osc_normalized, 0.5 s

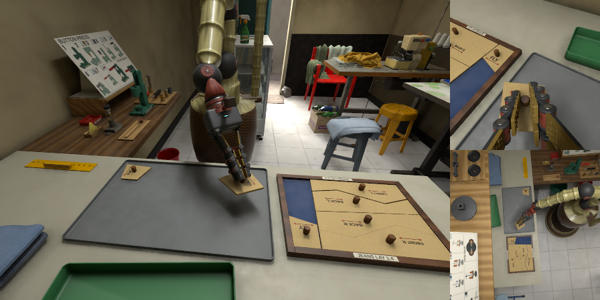R 661 -97 111, 69 18 -71, 26 -97 0, 13. Camera 1080 -238 470, -81 19 -55, 23 97 -1

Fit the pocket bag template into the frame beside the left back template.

[0.006, 0.390, -0.002, 0.004, -0.002, 0.573, 1.00]
